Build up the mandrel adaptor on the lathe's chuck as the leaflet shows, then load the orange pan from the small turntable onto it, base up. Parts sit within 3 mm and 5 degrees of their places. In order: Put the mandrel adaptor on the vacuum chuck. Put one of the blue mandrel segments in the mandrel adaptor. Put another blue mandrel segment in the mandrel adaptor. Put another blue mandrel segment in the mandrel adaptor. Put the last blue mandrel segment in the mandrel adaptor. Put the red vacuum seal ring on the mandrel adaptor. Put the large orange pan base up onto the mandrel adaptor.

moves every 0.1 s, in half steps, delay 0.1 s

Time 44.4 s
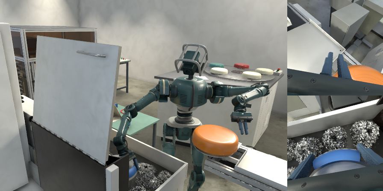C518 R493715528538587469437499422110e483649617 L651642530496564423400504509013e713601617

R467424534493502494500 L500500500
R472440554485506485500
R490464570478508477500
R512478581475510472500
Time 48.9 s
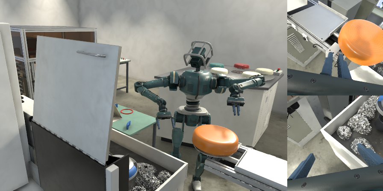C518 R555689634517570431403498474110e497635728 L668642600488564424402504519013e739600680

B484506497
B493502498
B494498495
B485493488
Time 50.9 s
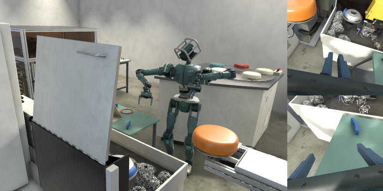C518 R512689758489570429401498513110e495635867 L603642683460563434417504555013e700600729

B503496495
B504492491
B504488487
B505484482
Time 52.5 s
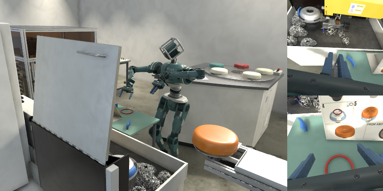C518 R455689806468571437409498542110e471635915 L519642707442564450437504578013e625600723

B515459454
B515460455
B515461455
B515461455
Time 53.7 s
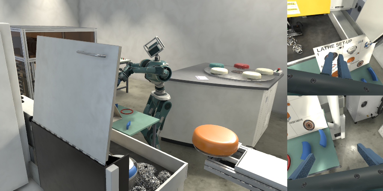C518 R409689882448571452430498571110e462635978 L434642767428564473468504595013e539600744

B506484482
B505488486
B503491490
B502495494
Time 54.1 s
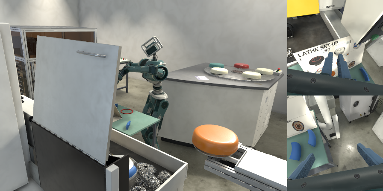C518 R404689895446571455434498575110e462635988 L423642778426564477474504596013e526600750

hold
hold
hold
hold
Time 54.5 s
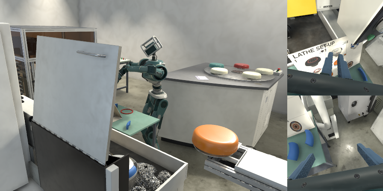C518 R403689897445571455435498576110e463635990 L421642781426564478475504597013e524600751

hold
L499524510500506508540
L498550520499510516540
L498576529502516523540
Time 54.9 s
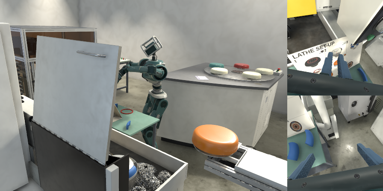C518 R403689897445571455435498576110e463635990 L421644781424562479476504597018e524601751

L495590538502522528540
L494600544502526530540
L490600549500528529540
L486598550500530527540
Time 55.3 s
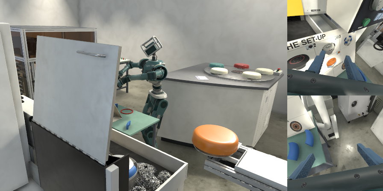C518 R403689897445571455435498576110e463635990 L420662789412547492490499600054e524616748

L483594551501532525540
L480592555502534521537
L475590557501536519500
L470588560498538514500
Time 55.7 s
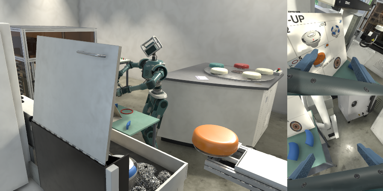C518 R403689897445571455435498576110e463635990 L416682800406531513513498599090e523636749

L467582563495538509500
L465574565493536502500
L463566562491534495500
L462556560487532488500
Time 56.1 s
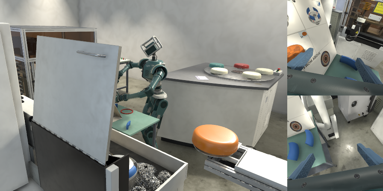C518 R403689897445571455435498576110e463635990 L410699814411525538540501592109e520657758

L464550560485530481500
L461534562483526479500
L466528559483522474500
L470520554479518473500
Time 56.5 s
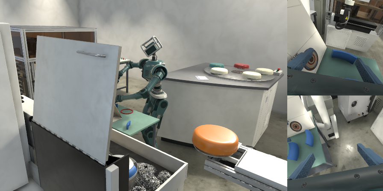C518 R403689897445571455435498576110e463635990 L402710827425540553559504580109e508662768

L475518549477516471500
L479512544477512471500
L483508539479510471500
L487506530482508476500
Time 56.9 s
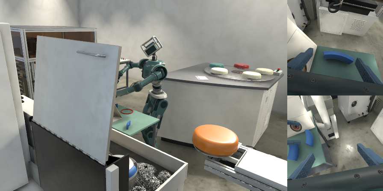C518 R403689897445571455435498576110e463635990 L397714838442562553569503572109e490648778

L491506522487506482500
L496502513493502490500
hold
hold
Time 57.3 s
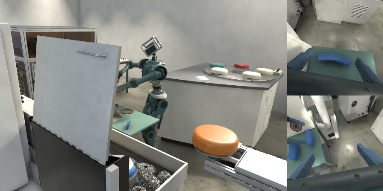C518 R403689897445571455435498576110e463635990 L395715843454574549572500569109e482642786

hold
L495518509
L491536516
L493546517
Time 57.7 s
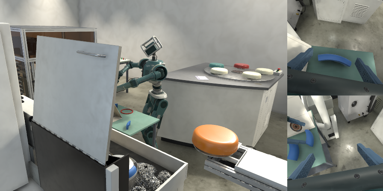C518 R403689897445571455435498576110e463635990 L395715843453574548572500569109e482643787

L493540508
L497538503
L498536501
L500522500
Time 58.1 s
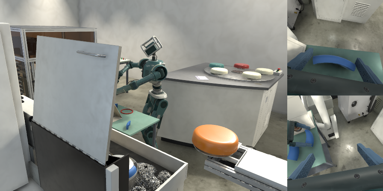C518 R403689897445571455435498576110e463635990 L393724846454574549572500569109e482651794

L500508500
hold
L500500500499500498460
L500500500501500498460
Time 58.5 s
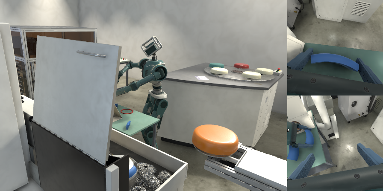C518 R403689897445571455435498576110e463635990 L393727846453574548572500569109e482653796

L498500499500500500460
L500500500500500500490
L500500500500500500490
L499500502500500500490
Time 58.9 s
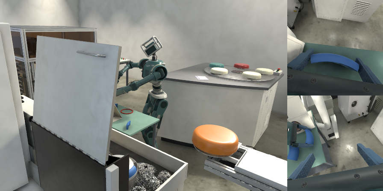C518 R403689897445571455435498576110e463635990 L393727846454575548572500569107e482653796

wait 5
R509506505494494505500 L500472500
R521510508489488509500 L500444500
R532516513483480514500 L498414499
R538518513480474517500 L501408498502500501500
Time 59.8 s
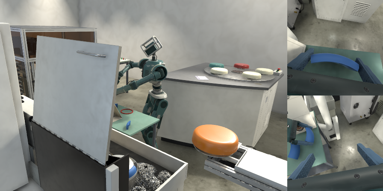C518 R404690898445568452433498574110e465634992 L393724846454574548572500569107e481649793

R541520510480470517500 L502422486510496507500
R541518503483468516500 L507452475521494514500
R536518498488470513500 L510478465522492517500
R529516494493474508500 L511492462520492518500
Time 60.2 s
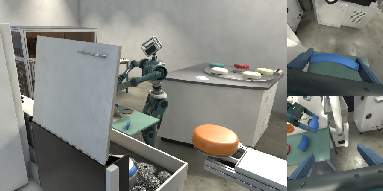C518 R412694900449554433420499561110e473631997 L394708844451571551571499570107e484640783

R523514492494476507500 L512498460516492517500
R522514488495472509500 L519502447517488521500
R526518481498466508500e497522495 L531502436516482525500
R522514467500462506500e481522486 L548504428513478529500
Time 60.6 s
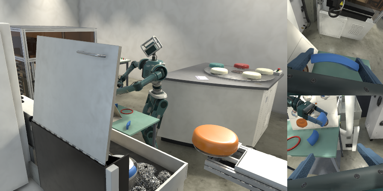C518 R419698898461546420409496542110e475634998 L397706835437554556566498575107e494649773

R519516462503460503500e467518478 L559504432510478530500
R513516454506460502500e455520468 L571502443509474526500
R511516449508462500500e451526461 L577494458508470521500
R507516442511462499500e445526453 L575486472508466509500
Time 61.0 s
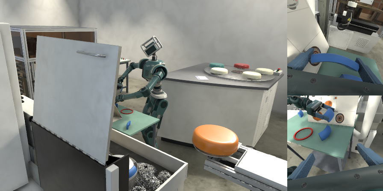C518 R423701890484546413401492514110e469639993 L408706821419535548552503585107e514657762

R503516438511462497500 L564486479507464496500
R499514433512462495500 L550484479503466484500
R498516429512462495500 L542484479498470477500
R496516422511462497500 L534476476496474470500
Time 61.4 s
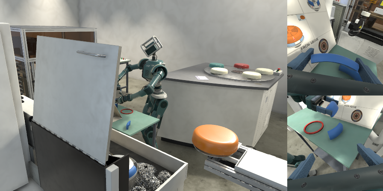C518 R424704877509553416401494486110e457644982 L422703815410534527529499596107e519648754

R496520420511462497500 L529472477495480467500
R495520411513462499500 L529460477495484467500
R495522411513464499500 L531454480492486469500
R495524409510464501500 L527454485493490473500
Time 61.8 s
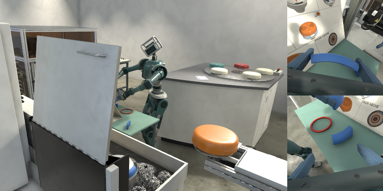C518 R423708860533559427409498458110e444650960 L430698810416554511512499599107e517633751

R495526411507464504500 L521462492496494478500
R495522426507472506500 L512478495498498487500
R496518443505480506500 L504488499
R497512468503490503500
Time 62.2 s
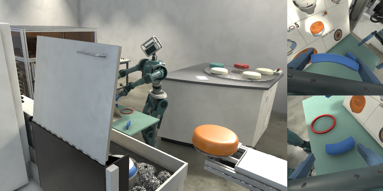C518 R422713842549564441423500437110e438653932 L435690807426567504507501600107e517620751

hold
hold
R498500501
hold
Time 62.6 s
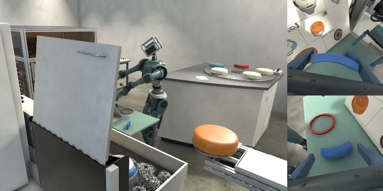C518 R422715838551566444426500433110e438653925 L435690807426567504507501600107e516620751

R501500498
R510512488500496500500
R519526476499490502500
R519538476
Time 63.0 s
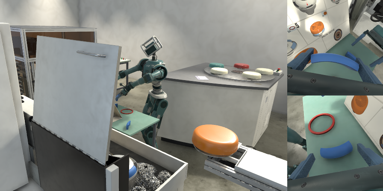C518 R422715838551566444426500433110e438654924 L435690807426567505507501600107e516620751

R510542486499496502500
R506544495
R505540497
R503526497500500500500
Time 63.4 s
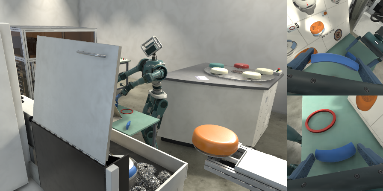C518 R425724834553566446429499429110e441658916 L435690807426567505507501600107e516620751

hold
hold
R498500501500500500460
R498500501500500500460
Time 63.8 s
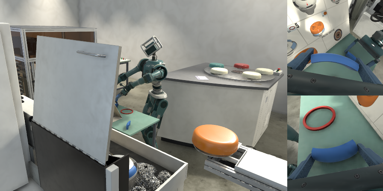C518 R426727833553566446429499429110e443659914 L435690807426567505507501600107e516620751

R500500500500500500460
R500500500500500500490
R500500500500500500490
R500500500500500500490
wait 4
R500474500 L501474498e501476502
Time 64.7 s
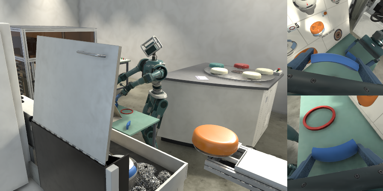C518 R425727834553566446429499429107e443659913 L435690807426567505507501600107e516620751

R500444500e475470535 L503444497500498500500
R500416500 L506414495500496500500
R500408506498504499500 L507398496500496500500
R495428532490514497500 L508388494499496502500
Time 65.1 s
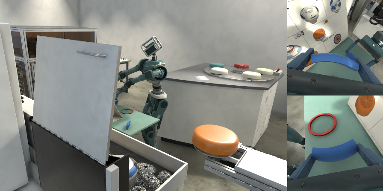C518 R425715834552566446429499430107e439654920 L436677806426567503505501600107e519612750

R491460560482524497500 L509386492499496502500
R490488576478530496500 L508388494502496501500
R493500575478530498500 L508400494502496501500
R494506571480532498500 L506420493
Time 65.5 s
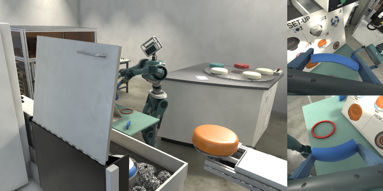C518 R424707844544559433419494441107e439652942 L437656805425566502503501600107e527600750

R495506567482534499500 L504442495500498500500
R496504563484534499500 L501468498
R497504562484534499500
R499502554484536499500
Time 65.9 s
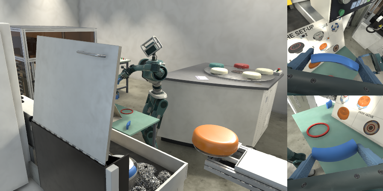C518 R423708860523547415406487467107e448655963 L438644804425566500501501600107e532595751

R503500549486536498500
R502498542488536499500
R502496538488536499500
R501496532490538499500
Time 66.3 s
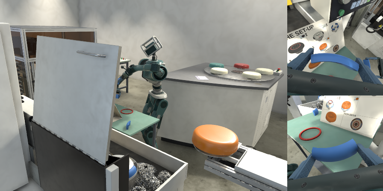C518 R423708869503539408401486491107e459656978 L438644804425566500501501600107e532595751

R499494527492538500500
R496490520494538498500
R492488512495538496500
R486486504498538493500
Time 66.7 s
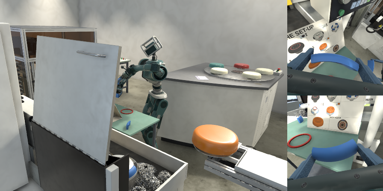C518 R422707875477534409403487520107e469657985 L438644804425566500501501600107e532595751

R480486498502538492500
R467482492507536490500e462474487
R456480487510534486500e447468476
R442480483514530481500e433462464
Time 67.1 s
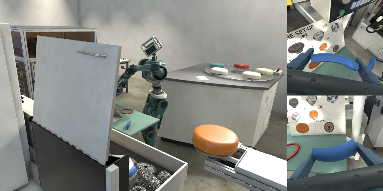C518 R417703874453538420413493548107e467655985 L438644804425566500501501600107e532595751

R435482481519526478500
R431484480521522477500
R432484482521518477500
R444486486516512482500
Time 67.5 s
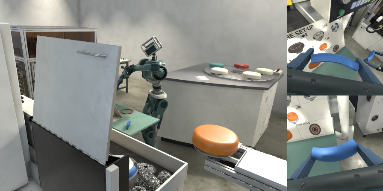C518 R405700871448554434421498561107e453647976 L438644804425566500501501600107e532595751

R459488490512508487500
R478494496
R492496498503502497500
hold
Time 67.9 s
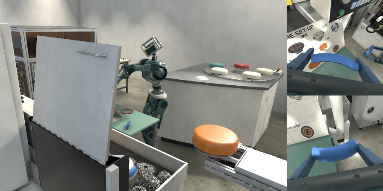C518 R396699869450565443425499566107e445641969 L438644804425566500501501600107e532595751

hold
hold
B498502500
B496506500
B493510500
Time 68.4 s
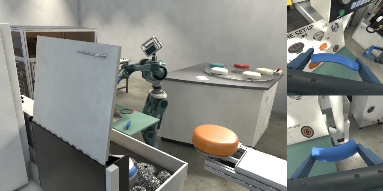C518 R396698868450566443425500566107e445640969 L438644804425566500501501600107e532595751

B490514500
B487518500
R502500501 B484522500
B482525500
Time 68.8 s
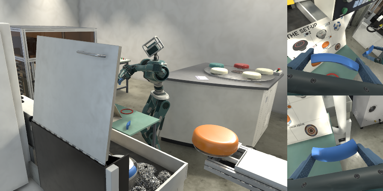C518 R401698865450566443425500566107e451640965 L444644800425566500501501600107e538595747

B480528500
B478531500
B476534500
B474536500
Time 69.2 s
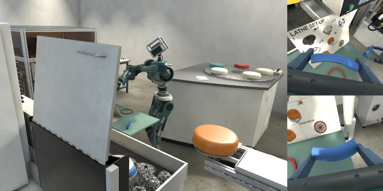C518 R413699857450565443425500566107e463640957 L456644792425566500501501600107e549595739

B473537500
B473538500
B472539500
B471540499
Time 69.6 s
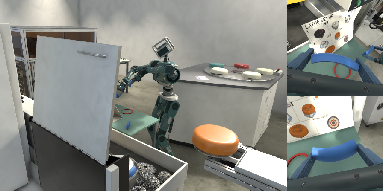C518 R429698846450565443425499566107e479640946 L472644781425566500501501600107e565595728

B471540499
B472539500
B473538500
B474536500
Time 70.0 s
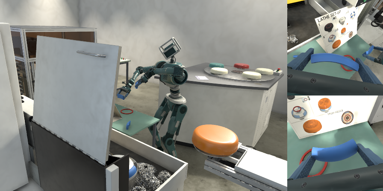C518 R447698834450565444425499566107e496640935 L489644769425566500501501600107e582595716

B475534500
B476533500
B478530500
B481527500
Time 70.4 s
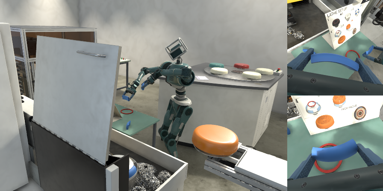C518 R462698824450565444425499566107e511640925 L504644759425566500501501600107e597595706

B483524500
B485520500
B488517500
B491513500
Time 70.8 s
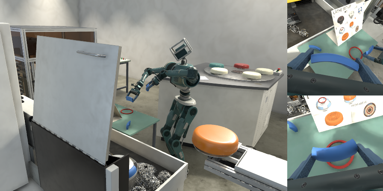C518 R471698818450565444425500566107e522640917 L513644753425566501501501600107e608595699

B494509500
hold
B500502501
B502504505
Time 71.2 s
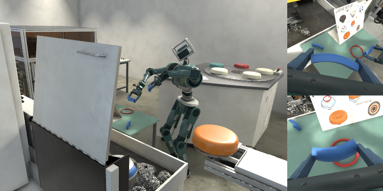C518 R476698814450565444425499566107e526640914 L519644749425566501501501600107e612595696

B503509510
B504514516
B506519521
B507523525
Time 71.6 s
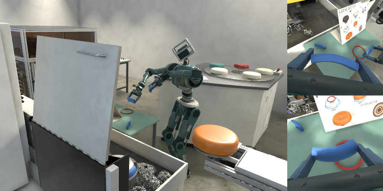C518 R477698807451565442423500564107e523640909 L521644743425566498499501600107e615595693

B509527530
B510531534
B510533537
B510535539
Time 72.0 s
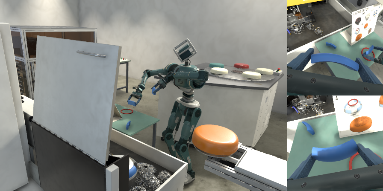C518 R479698783456565438418500557107e517640888 L528644724426566492490501600107e627595681

B511537542
B512538543
B513539544
B512539544
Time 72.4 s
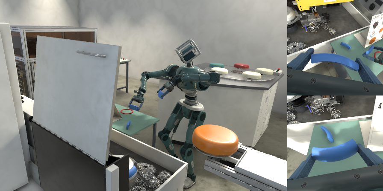C518 R487698750464565433412500547107e512640859 L543644697427566483478501598107e646595667

B512539544
B512538542
B511536540
B510534538
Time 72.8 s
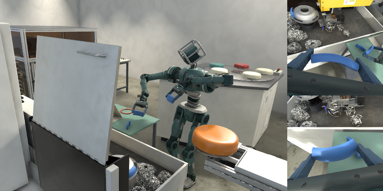C518 R499698717473566430406499535107e509640828 L561644671430566474466501594107e667595654

B510531535
B509528531
B508525528
B507521523
